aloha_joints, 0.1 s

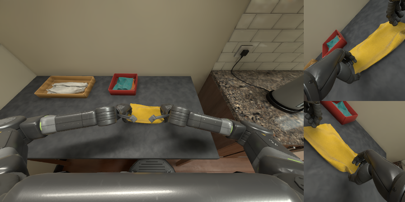R joints 42 35 -71 128 17 -90 68, 359 -72 50, 0 0 -100, 99 17 0, 38, tips 15 20 124, 21 73 125, 4 74 125, -12 74 122, -28 76 109. L joints 52 52 -82 132 23 -76 73, 360 144 48, 0 0 -100, -98 18 0, 38, tips 15 -21 124, 21 -73 126, 4 -73 125, -13 -74 121, -27 -76 109. Torso joints 370. Base. Head 0 53. Camera 67 1 594, 60 0 -80, 0 -100 0
[0.911, 0.916, -1.429, 2.305, 0.405, -1.320, 1.276, 0.39, 0.015, -0.021, 0.124, 0.021, -0.073, 0.126, 0.004, -0.073, 0.125, -0.013, -0.074, 0.121, -0.027, -0.076, 0.109, 0.735, 0.616, -1.244, 2.241, 0.301, -1.574, 1.188, 0.39, 0.015, 0.020, 0.124, 0.021, 0.073, 0.125, 0.004, 0.074, 0.125, -0.012, 0.074, 0.122, -0.028, 0.076, 0.109, 0.370, 0.000, 0.000, 0.000, 0.000, 0.918]

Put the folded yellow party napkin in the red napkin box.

[0.962, 0.956, -1.410, 2.324, 0.498, -1.261, 1.171, 0.39, 0.015, -0.021, 0.124, 0.021, -0.074, 0.125, 0.004, -0.073, 0.126, -0.013, -0.073, 0.122, -0.028, -0.075, 0.109, 0.770, 0.671, -1.201, 2.289, 0.388, -1.559, 1.132, 0.39, 0.015, 0.020, 0.124, 0.021, 0.073, 0.125, 0.005, 0.074, 0.125, -0.012, 0.074, 0.121, -0.028, 0.076, 0.109, 0.370, 0.000, 0.000, 0.000, 0.000, 0.917]
